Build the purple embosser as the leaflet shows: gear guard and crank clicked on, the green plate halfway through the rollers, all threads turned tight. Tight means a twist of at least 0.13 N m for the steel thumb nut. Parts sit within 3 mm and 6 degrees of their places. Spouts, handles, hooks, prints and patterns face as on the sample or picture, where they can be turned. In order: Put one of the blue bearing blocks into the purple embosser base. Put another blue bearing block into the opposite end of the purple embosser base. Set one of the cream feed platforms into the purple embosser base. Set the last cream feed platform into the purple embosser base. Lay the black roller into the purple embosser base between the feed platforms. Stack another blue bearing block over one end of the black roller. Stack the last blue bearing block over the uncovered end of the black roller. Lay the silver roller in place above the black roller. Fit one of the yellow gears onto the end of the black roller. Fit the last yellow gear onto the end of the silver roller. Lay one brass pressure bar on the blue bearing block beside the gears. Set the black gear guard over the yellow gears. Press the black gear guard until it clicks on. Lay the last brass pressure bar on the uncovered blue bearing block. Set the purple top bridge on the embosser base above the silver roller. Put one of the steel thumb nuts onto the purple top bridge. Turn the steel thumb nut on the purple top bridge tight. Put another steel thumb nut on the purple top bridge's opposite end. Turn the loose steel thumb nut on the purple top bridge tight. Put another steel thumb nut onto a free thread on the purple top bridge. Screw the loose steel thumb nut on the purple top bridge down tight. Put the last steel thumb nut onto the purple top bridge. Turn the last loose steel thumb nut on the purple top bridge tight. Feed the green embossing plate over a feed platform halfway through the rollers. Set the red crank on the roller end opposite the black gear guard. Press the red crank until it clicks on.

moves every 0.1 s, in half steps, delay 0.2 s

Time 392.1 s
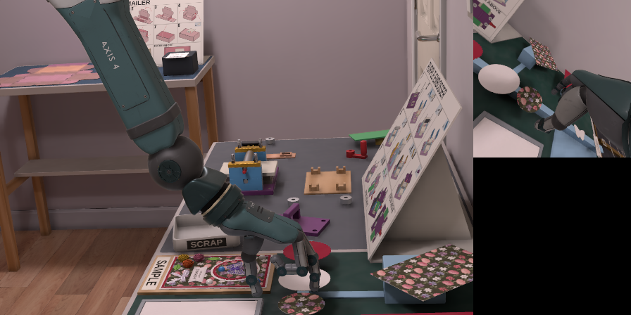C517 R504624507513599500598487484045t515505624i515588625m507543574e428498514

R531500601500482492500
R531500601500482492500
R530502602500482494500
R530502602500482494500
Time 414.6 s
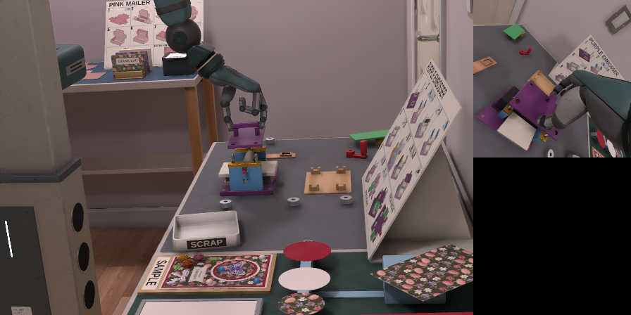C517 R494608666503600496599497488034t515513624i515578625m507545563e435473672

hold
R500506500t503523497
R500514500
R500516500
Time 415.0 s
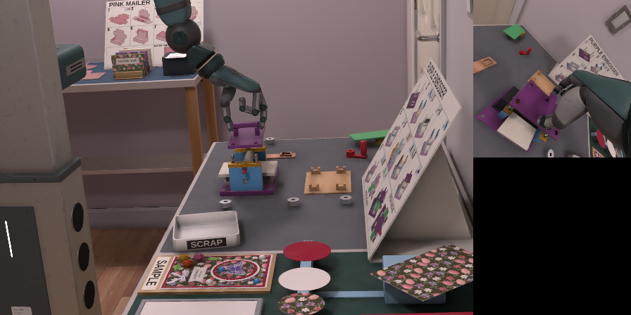C517 R494608666503600496599497488034t515513624i515578625m507545563e435473672

R500514500499498499500
R500508500
R500502500500500500500
hold
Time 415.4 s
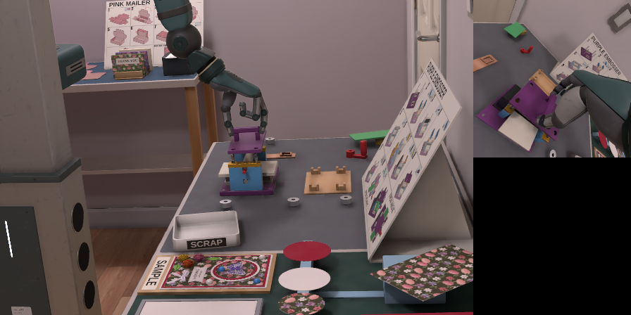C517 R494611666503600496599497488034t517513625i515578625m507545563e437476672

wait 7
Rt500523496
hold
hold
R499502499499498501500
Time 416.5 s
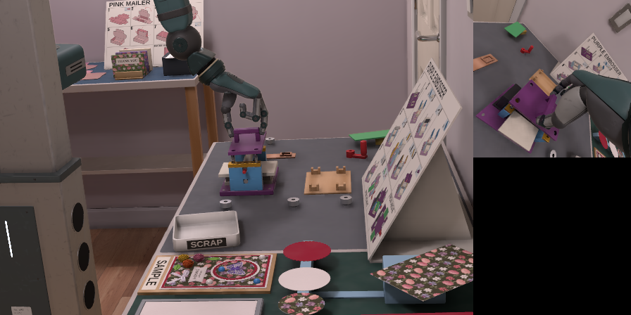C517 R494612666503600496599497488034t516513625i515578625m507545563e437476672

R499506499497496503500
R499510499
R499510501
R499510501
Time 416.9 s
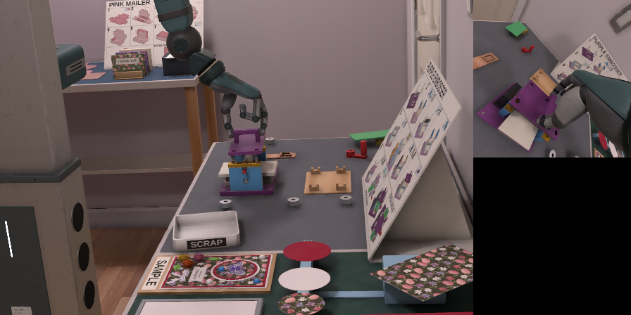C517 R493612666502600495599498490034t516513625i515579625m507545563e438476672

R497514500
hold
hold
hold
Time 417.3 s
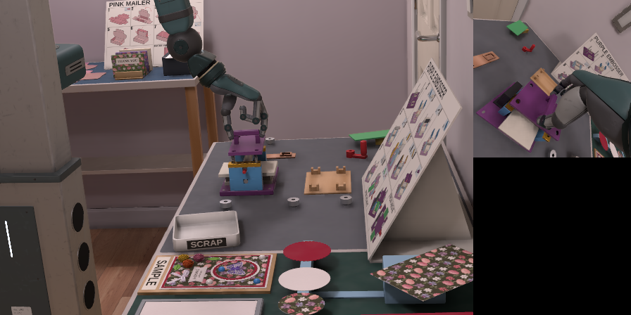C517 R493613665502600495599498490033t515513624i515579625m507545563e438477672

R499504501
R499498501
R500498500
hold
hold
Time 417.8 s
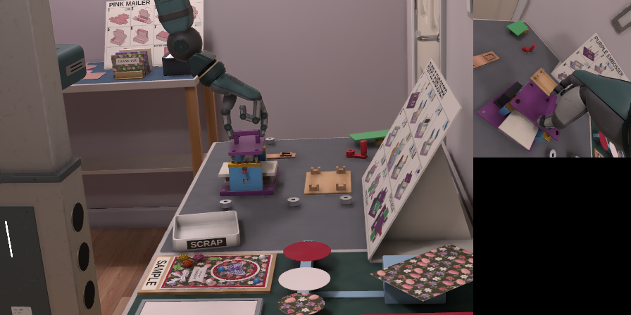C517 R493613665502600495599498490033t515513624i515579625m507545563e438476672

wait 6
R499498501501502501500
R497496500503504500500
R497496500
R499498501503502500500
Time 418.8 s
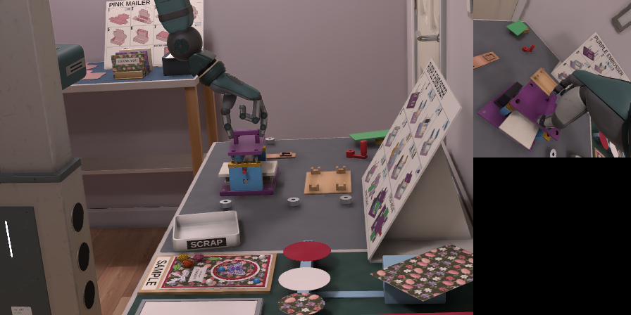C517 R493612666501600496599498489033t515513624i515579625m507545563e438476672

R499504501
R500508500
R500510500
R500508500
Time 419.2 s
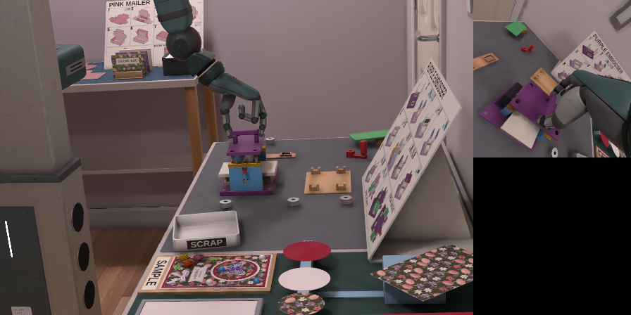C517 R493613666501600497599498487033t515513624i515579625m507545563e438476672

R500504500
R500502500
hold
hold
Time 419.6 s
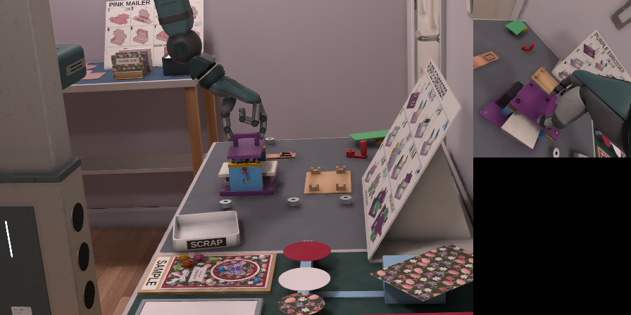C517 R493614666501600497599498487033t515513624i515579625m507545563e439477671

R499506501t502522497
R499514501
R500516500
R500512500
R500510500500500500500
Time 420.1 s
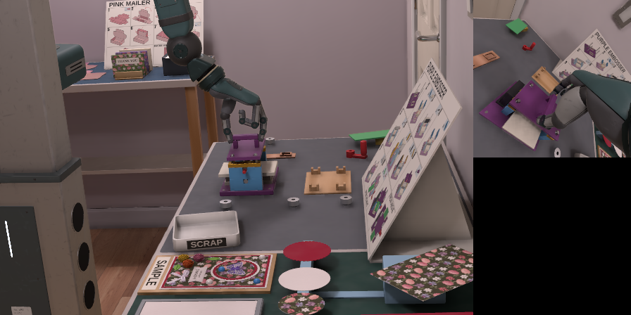C517 R493616666501600497599498487033t516513625i515579625m507545563e440479671

hold
hold
R500504500
R501500499
R503502500
